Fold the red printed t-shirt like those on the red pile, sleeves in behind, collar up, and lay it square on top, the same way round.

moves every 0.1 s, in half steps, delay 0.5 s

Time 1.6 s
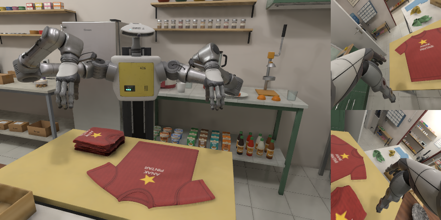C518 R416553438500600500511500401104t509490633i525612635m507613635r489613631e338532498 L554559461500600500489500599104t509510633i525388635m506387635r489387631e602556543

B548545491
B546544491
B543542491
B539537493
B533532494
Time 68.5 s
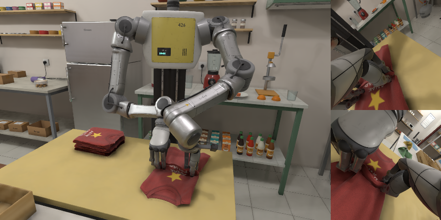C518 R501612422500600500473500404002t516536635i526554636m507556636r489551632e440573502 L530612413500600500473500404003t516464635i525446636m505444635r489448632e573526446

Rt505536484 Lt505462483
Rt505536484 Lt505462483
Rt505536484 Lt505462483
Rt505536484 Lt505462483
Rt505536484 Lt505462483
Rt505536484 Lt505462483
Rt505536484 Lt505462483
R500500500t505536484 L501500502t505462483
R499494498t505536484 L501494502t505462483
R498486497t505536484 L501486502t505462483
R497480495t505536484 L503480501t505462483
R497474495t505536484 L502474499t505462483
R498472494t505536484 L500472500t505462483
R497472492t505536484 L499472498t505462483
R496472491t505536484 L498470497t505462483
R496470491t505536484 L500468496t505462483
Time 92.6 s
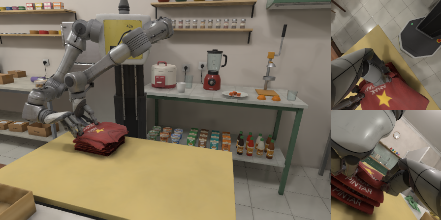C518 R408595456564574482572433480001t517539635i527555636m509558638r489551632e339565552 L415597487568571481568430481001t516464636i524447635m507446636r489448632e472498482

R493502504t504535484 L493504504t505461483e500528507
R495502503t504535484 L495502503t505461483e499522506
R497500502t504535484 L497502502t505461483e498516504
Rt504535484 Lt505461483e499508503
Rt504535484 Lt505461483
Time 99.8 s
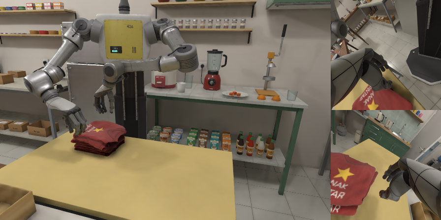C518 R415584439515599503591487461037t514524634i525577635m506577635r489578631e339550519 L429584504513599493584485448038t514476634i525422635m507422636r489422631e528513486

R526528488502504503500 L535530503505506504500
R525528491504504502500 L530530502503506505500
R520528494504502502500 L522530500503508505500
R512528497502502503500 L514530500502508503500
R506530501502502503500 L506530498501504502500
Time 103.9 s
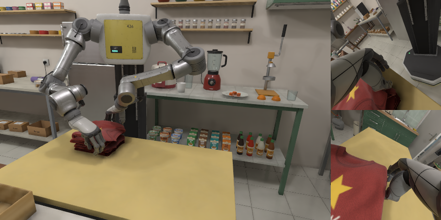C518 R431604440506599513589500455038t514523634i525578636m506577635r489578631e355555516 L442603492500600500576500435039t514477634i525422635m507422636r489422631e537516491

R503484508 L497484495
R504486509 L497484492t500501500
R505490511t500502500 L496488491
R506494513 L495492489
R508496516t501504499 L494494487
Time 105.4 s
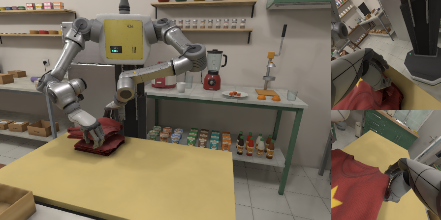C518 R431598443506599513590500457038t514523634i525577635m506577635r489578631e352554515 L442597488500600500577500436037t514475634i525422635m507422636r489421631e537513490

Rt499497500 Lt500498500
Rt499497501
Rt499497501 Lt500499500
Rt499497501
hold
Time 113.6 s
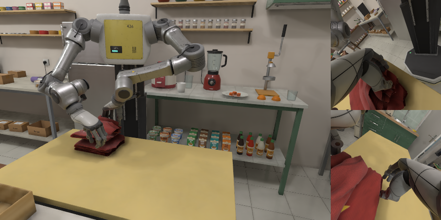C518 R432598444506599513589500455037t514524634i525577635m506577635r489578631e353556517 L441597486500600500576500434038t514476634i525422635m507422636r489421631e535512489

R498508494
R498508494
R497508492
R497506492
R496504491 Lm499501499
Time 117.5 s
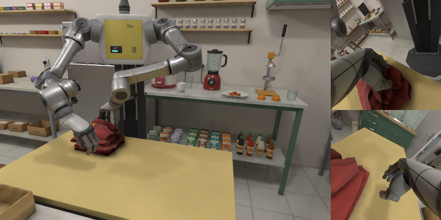C518 R427598430506599513589500455037t514524634i525577635m506577635r489578631e356550508 L439596480500600500575500434038t514476634i525422635m507422636r489421632e531512487

L499496498
L500494500
L501488502
L503480505r501499500
L504472507
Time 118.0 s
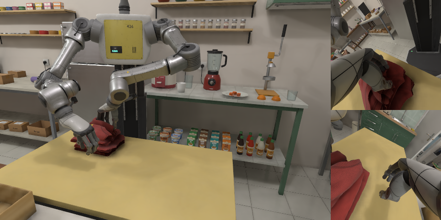C518 R427598430506599513589500455037t514524634i525577635m506577635r489578631e356550508 L438596477500600500575500434038t514476634i525422635m507422636r488422632e530512487

L505468508500498500500
L508466512500492500500
L512468511500486500500
L519468514500482500500
L522466516500480500500e540476510
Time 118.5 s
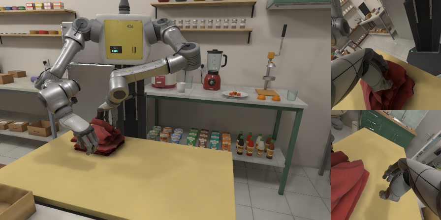C518 R427598430506599513589500455037t514524634i525577635m506577635r489578631e355550508 L438594477500600500576500434038t514476634i525422635m507422636r488422631e530511486

L527466516500480500500e541474512
L529468515500480500500e543478515
L529472515501478502500e542482518
L526476514501478502500
L526478514500478500500
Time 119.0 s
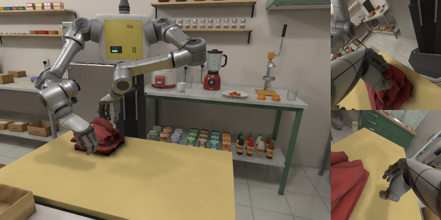C518 R427598430506599513589500455037t514524634i525577635m506577635r489578631e355550508 L440586479500600500581500442038t514476634i525422635m507422636r489422631e537505487

L528480513500476500500
L528480513500476500500
L526482514500478500500
L523484514500480500500
L524486511500482500500
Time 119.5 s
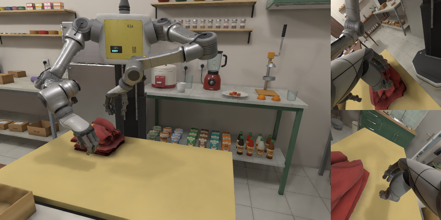C518 R427598430506599513589500455037t514524634i525577635m506577635r489578631e356550508 L448578482500600500591500459038t514476634i525422635m507422636r489422631e549499492

L523490509500484500500
L517490508500486500500
L510494508500490500500
hold
hold
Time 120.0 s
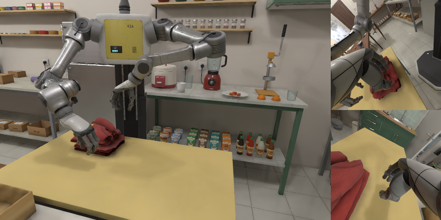C518 R428598430506599513589500455037t514524634i525577635m506577635r489578631e356550508 L455573485500600500598500479038t514476634i525422635m507422636r489422631e560498499

L498498501
L498498501t500502500i500498500m500498500r499498500
L495498496500494500500t499505500i500494500m500495500r499494500
L490500492500486500500t499509500i500491500m500492500r500491500
L487500487500482500500t499507500
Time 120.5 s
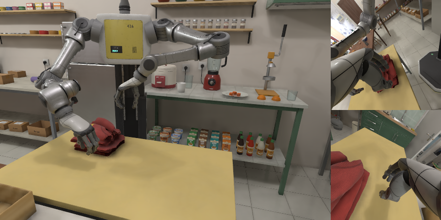C518 R428598430506599513589500455037t514524634i525577635m506577635r489578631e356550508 L459571487500600500600500490038t514476634i525422635m507422636r489422631e566499504

L486500485500480500500
L483500485500478500500
L483502485500476500500
L484504482498474501500
L482504483498472501500
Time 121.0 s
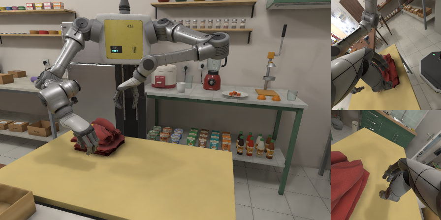C518 R428598430506599513589500455037t514524634i525577635m506577635r489578631e356550508 L458571485500600500600500495048t513481634i525417635m507417636r488416631e565500504

L484504482497470499500
L484506482497470499500
L484508482500468500500
L482508483500468500500
L482508483497468499500
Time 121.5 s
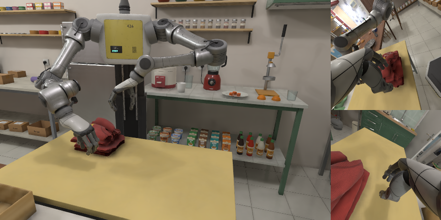C518 R427598430506599513589500455037t514524634i525577635m506577635r489578631e356550508 L454572480500600501599500516055t513485634i525413635m507414636r489413631e563508505

L485510484497466499500
L485514484497466499500
L485516484499468498500e468538502
L485520484499468498500e468536502
L486522485497468499500
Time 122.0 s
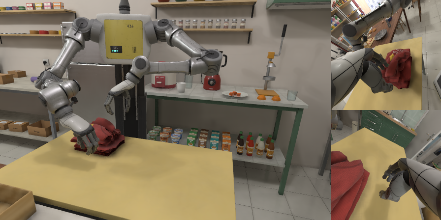C518 R427598430506599513589500455037t514524634i525577635m506577635r489578631e356550508 L449573475500600501590500544055t513485634i525413635m507414636r489412631e558520506

L490524488498470501500
L493526493500472500500
L496528498499478498500
L498526501499488498500
L499526503
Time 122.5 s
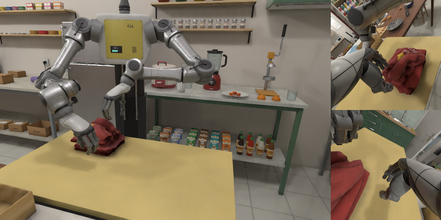C518 R427598430506599513589500455037t514524634i525577635m506577635r489578631e356550508 L445578470500600501572499570055t513485634i525413635m507414636r489412631e550532508

L499526503
L499526503
L499524503
L501524502
L501520502
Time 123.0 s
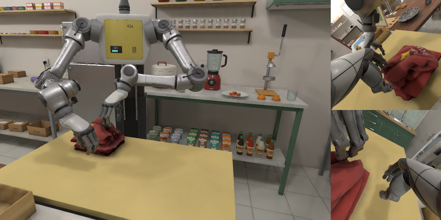C518 R427598430506599513589500455037t514524634i525577635m506577635r489578631e356550508 L443585467500600501555499584055t513485634i525413635m507414636r489412631e543541512

L502510503
hold
hold
hold
hold
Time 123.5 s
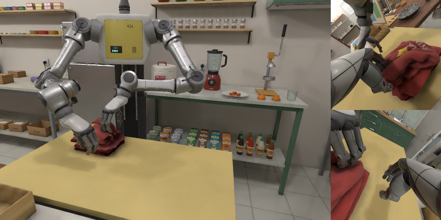C518 R427598430506599513589500455037t514524634i525577635m506577635r489578631e356550508 L443592467500600501555499584055t513485634i525413635m507414636r489412631e542544514

L498500501i499501501
L497500502
L497498502
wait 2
Li501500500
Lt500498500i501502500m500502500r500502500
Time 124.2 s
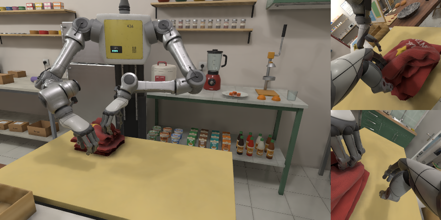C518 R427598430506599513589500455037t514524634i525577635m506577635r489578631e356550508 L443594467500600500555500584055t513485634i525413635m507414636r489412631e542545515

L498498504t501495500i501506499m500506499r500505500
L496496505
L494496506t501495500i500506500m500505500r500505500
L494496506t501496500i500505500m500504500r500505500
L496496505t501496500i500505500m500504500
Lt501496500i500506500m500505500r500504500
Lt501496500i500505500m500504500r500504500
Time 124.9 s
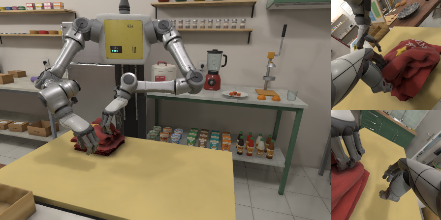C518 R427598430506599513589500455037t514524634i525577635m506577635r489578631e356550508 L443594468500600500555500584051t513483634i525416636m507416635r489414631e542545515

Lt501496500i500505500m500504500r500504500
Lt501496500i500506500m500505500r500504500
Lt501496500i500505500r500504500
Lt501496500i500506500m500505500r500504500
Lt501496500i500506500m500505500r500504500
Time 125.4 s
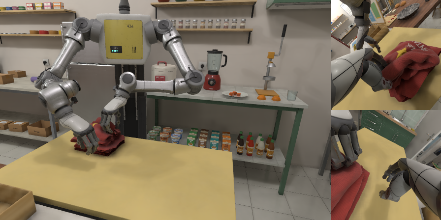C518 R427598430506599513589500455037t514524634i525577635m506577635r489578631e356550508 L442593468500600500555500584037t514477634i525425635m507423635r489422631e541546515

Lt501496500i500506500m500505500r500504500
Lt501496500i500506499m500505500r500504500
Lt501496500i500507499m500505500r500504500
Lt501496500m500505500r500504500
Lt501495500i499505500m500505500r500504500
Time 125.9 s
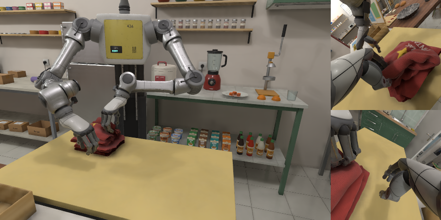C518 R427598430506599513589500455037t514524634i525577635m506577635r489578631e356550508 L442593468500600500555500584023t515471634i525433636m507430635r489428631e541546515

Lt501495500i499505500m500505500r500504500
Lt501494500i499506500m500505500r500504500
Lt501494500i500507499m500506500r499504500
Lt501492499m500506499r499504500
Lt501495499i499504499r500505500
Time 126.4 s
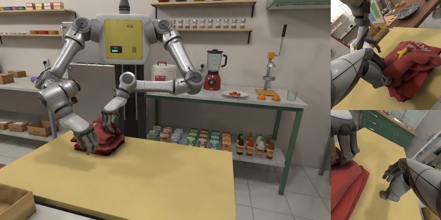C518 R427598430506599513589500455037t514524634i525577635m506577635r489578631e356550508 L442593468500600500555500584011t516466634i526441635m507438635r489434631e541546515

Lt502482494i497510496m499505497r500507500
Lt504471489i495517493m499508495r500507500
Lt505462483i494521490m499511494
Lt505462483
Lt505462483i493518491
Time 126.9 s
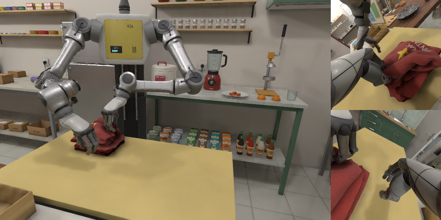C518 R427598430506599513589500455037t514524634i525577635m506577635r489578631e356550508 L442593468500600500555500584004t516464636i526445636m507444637r488440631e541546515

Lt505462483
Lt505463483
Lt505463484i494521490
Lt505463484
Lt505463484i494521490
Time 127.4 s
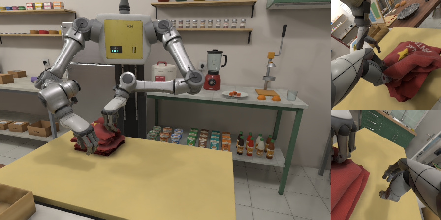C518 R427598430506599513589500455037t514524634i525577635m506577635r489578631e356550508 L442593468500600500555500584002t516463635i526446636m508444636r488449631e541546515

Lt505463483m498513494
Lt505463483
Rt500499500i500502500m500502500r500501500 Lt505463483
R499492498t499495500i500506500m500505500r500505500 L501492502498498501500t505463483
R500486496497500499500t499492500i500509500m500508500r500508500 L501484502498496501500t505463483
R499480491496500500500t498491500i500509500m500509500r500509500 L504476502500496500500t505463483e501488487
R498476489495498503500 L504470502500494500500t505463483
R501472487495498503500 L507466500500494500500t505463483
R501468487495498503500 L510462501500494500500t505463483
R502466484495498503500 L512458500500492500500t505463483m497513493
R504462483495498503500 L513458501502492499500t505463483
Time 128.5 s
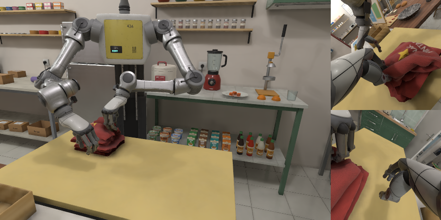C518 R427597430506599512589500455047t513519634i525583635m506582635r489583631e355549508 L442591468500600500553500585001t516462635i526445636m508444637r488449631e541546515

R504460483496498500500 L514456500501490497500t505463483
R507458481496496500500 L516454499499488498500t505463483
R510458482497494502500 L518454498500488500500t505463483e507480486
R512456482497494502500 L524456497500488500500t505463483
R515456483496496500500 L526456495502488499500t505463483
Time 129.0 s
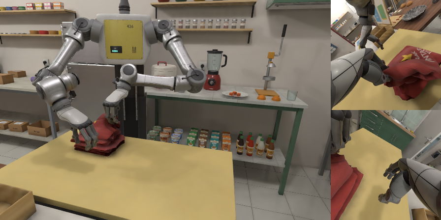C518 R427589425503600507590500456059t512513634i525588635m506588635r489589631e355546504 L444582468499600500548501588001t516462635i526445636m508444637r488449631e542543513

R518456484496496500500 L526456495500488500500t505463483
R517458486497496502500 L526460495499490498500t505463483
R517460486497496502500 L524462497499490498500t505463483
R517464489497496502500 L522468498502490499500t505463483
R513468491 L519472497502492499500t505463483
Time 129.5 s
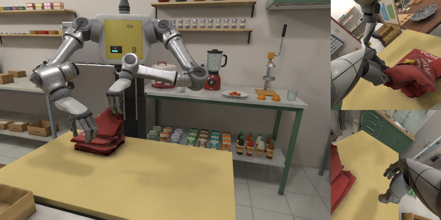C518 R429579420502600504592500460059t512513634i525588635m506588635r489589631e357540498 L449571467500600500539500592001t516462635i527445636m505444637r488449631e544539510

R508478495498498501500 L513482499t505463483
L504490500t505463483
Lt505463483
R499498503499500498500 Lt505463483
Lt505463483
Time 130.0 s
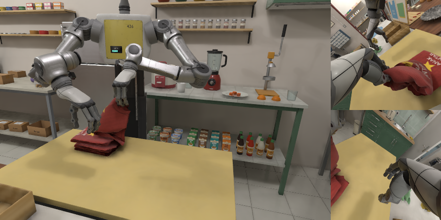C518 R434568415500600501593500463059t512513634i525588635m506588635r489589631e361534492 L456561465500600500529500596001t516462635i527445636m505444637r488449631e547535508

Lt505463483
Lt505463483
Lt505463483
Lt505463483
Lt505463483
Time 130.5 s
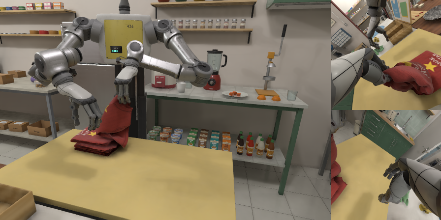C518 R435566414500600500593500464059t512513634i525588635m506588635r489589631e362533491 L457558465500600500528500596001t516462635i527445636m505444637r488449631e547534508

Lt505463483
R500494500 L501494502500502500500t505463483
R502490499 L503484501500506500500t505463483
R504484495 L504474500500510500500t505463483
R506480494 L507470500500512500500t505463483
R505478492 L509468499500514500500t505463483
R505480492 L508466497500516500500t505463483e522464490
R505478492 L507462496500518500500t505463483
R506476491 L511460495501518502500t505463483
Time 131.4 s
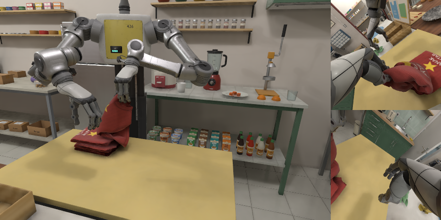C518 R435565413500600500593500464059t512513634i525588635m506588635r489589631e362532490 L458556464500600500531500595001t516462635i527445636m505444637r488449631e548533508

R506474491 L513458494501520502500t505463483
R506472491 L513456494500520500500t505463483
R505472490 L513456494500522500500t505463483
R505472490 L515456493500522500500t505463483
R508472490 L516456492500522500500t505463483
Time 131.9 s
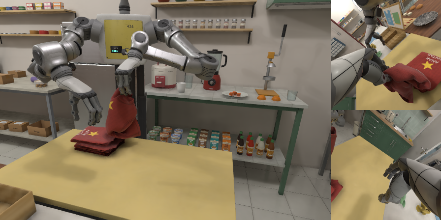C518 R437559411500600500593500464059t512513634i525588635m506588635r489589631e364529488 L460548463501600500545500589001t516462635i526445636m505444637r488449631e553524505

R509472492 L518456491500524500500t505463483
R509472492 L518456491501528502500t505463483
R508470490 L519456488501530502500t505463483
R508472490 L519458488500528500500t505463483
R509470492 L520456487500528500500t505463483
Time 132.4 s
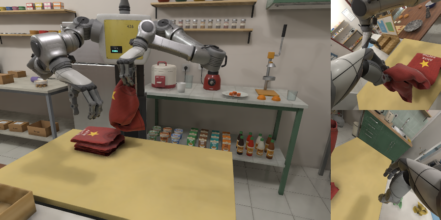C518 R439552407500600500593500464059t512513634i525588635m506588635r489589631e366524484 L464536461500600500562500579001t516462635i526445636m505444636r488449631e560514505

R507472493 L521458489500528500500t505463483
R507472493 L520460487500528500500t505463483
R507474493 L520462487501528502500t505463483
R507476493 L520464487501526502500t505463483
R508476495 L520466487500524500500t505463483
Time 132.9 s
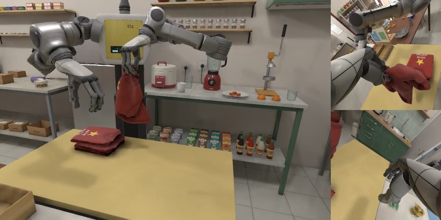C518 R441545404500600500593500464059t512513634i525588635m506588635r489589631e370518481 L469525457501600500580500560001t516461635i526445636m505445636r488449631e566502506

R508478497 L519468488500524500500t505463483
R507478496 L517468489500522500500t505463483
R505480497 L517474489502520499500t505463484
R505482497 L515476490501518497500t505464483
R503484498 L513478491499516498500t505464483
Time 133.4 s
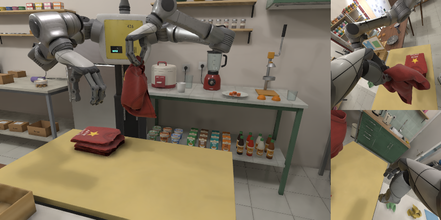C518 R444539401500600500593500464059t512513634i525588635m506588635r489589631e373513478 L475515453500600500593500538000t517461635i526445636m505445636r488449631e570493506

R502488499 L508484495500512500500t505464483
Lt505464483
Lt505464483
Lt505464483
Lt505464483
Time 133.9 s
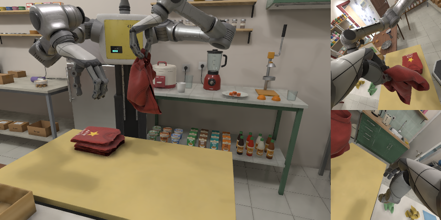C518 R446534399500600500593500464059t512513634i525588635m506588635r489589631e376509477 L480509450500600500598500519000t517461635i526445636m505445636r488449631e569488505

R498498504 Lt505464483
Lt505464483
R496498505 Lt505464483
R494498506 L495496503t505464483
Lt505464483
